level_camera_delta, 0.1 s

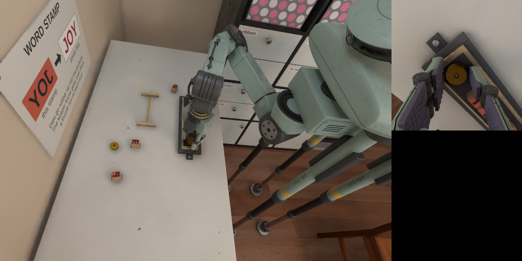R 97 609 402, 0 100 0, -79 0 61, 34. Base. Camera 658, 15 80 58, 98 -18 0

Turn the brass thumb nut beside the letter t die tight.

R500500500501444501500 B500500500
